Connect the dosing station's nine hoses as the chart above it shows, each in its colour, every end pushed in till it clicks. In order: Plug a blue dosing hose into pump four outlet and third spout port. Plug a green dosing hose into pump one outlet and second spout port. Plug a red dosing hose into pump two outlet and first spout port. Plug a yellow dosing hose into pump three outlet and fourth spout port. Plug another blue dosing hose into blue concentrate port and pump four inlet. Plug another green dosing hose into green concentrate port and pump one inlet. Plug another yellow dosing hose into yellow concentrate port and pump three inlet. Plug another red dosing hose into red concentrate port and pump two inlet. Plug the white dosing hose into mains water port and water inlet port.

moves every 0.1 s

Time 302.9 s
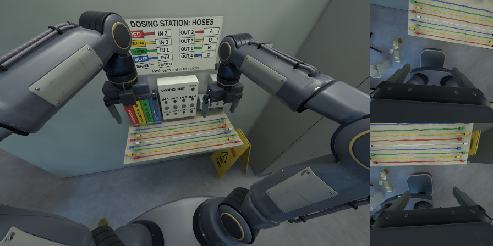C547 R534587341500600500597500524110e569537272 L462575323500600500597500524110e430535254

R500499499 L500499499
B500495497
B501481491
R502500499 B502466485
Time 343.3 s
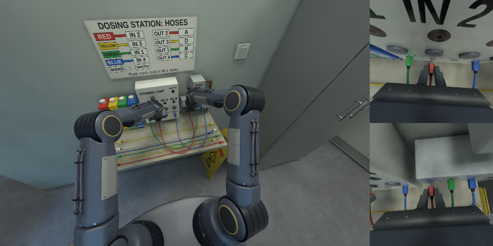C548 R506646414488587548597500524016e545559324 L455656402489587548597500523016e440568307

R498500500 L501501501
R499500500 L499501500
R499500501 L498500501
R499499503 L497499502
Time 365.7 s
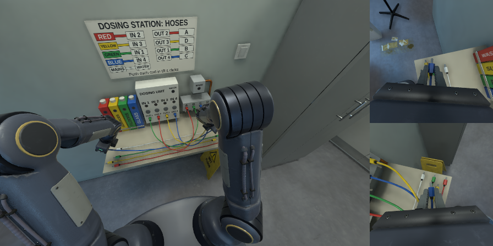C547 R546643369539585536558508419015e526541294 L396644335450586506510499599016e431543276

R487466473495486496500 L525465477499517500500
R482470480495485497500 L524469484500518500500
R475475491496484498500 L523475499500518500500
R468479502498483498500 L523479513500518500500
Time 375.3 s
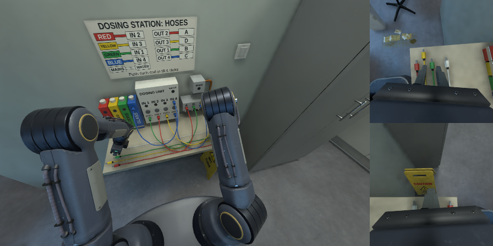C548 R571669383548587514529500404000e525561323 L400662340450587495491500600024e438551290

R473514493500507500500 L493523501500488500500
R474506492 L493520500500489500500
R480502494501501500500 L495515500501492500500
R490500496 L497508500501496500500
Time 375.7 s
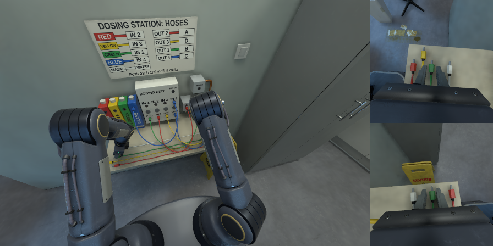C548 R562672381549586512524500403024e517564322 L398669341451587489478500598024e439558298

R496499498 L500502500500498500500
L500500499
R500499499
hold
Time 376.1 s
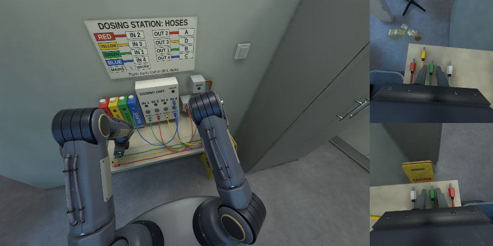C547 R560672381549586512524500403024e516564322 L398670341452587488476500597024e438559299

hold
hold
R498502498 L500504499
R497506497 L500508499
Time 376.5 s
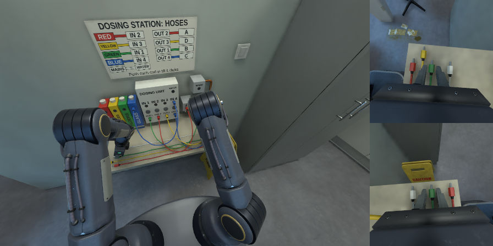C547 R560673381549586512524500403024e516564322 L398672341452587488476500597024e438559300

R496508497 L500512500
R497509498 L500513500
R499508498 L500511499
R500505499 L500506499
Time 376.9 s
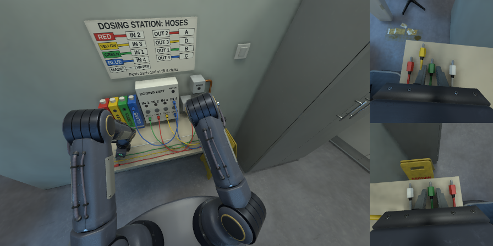C548 R559677380549586512524500403024e514566323 L398677341452587488476500597024e439563303

R500502499 L500502499
hold
hold
R500500499500499500476 L500501499500500500476
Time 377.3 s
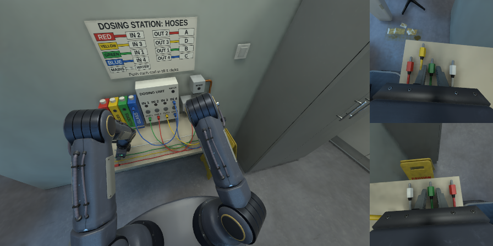C547 R559677380549586513524500403024e514567324 L398677341451587488476500597024e439563303

hold
hold
hold
hold
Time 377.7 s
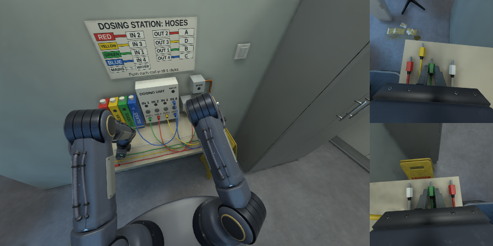C547 R559677380549586513525500403016e514567324 L398677342451587488476500597016e439563303

hold
hold
hold
R500497500500500500500 L501497498
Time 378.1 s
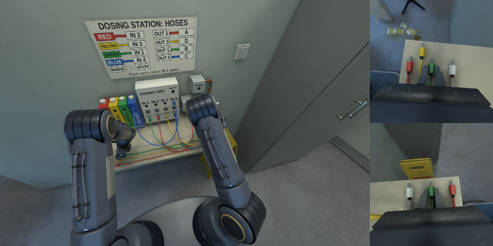C547 R559677380549586513525500403016e514567324 L398677341451587488476500597016e439563303

R500492499 L501492497500501500500
R500481496500497500500 L502481496500503500500e497487488
R500470493500494500500 L504471493500505500500e496479480
R499460490500490500500 L506460491500507500500
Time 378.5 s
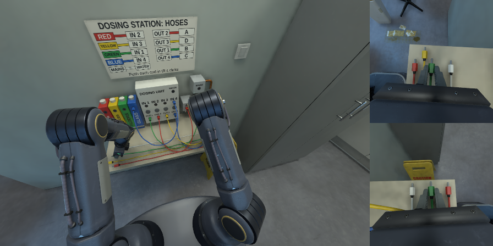C548 R559667378548587516531500405016e516561319 L399667339451587491482500598016e438557297

R499455488500487500500 L508455490500508500500
R497453485500484500500 L511452488500509500500
R494452481500483500500 L514452486500511501500
R490455477500483499500 L518456484500511501500
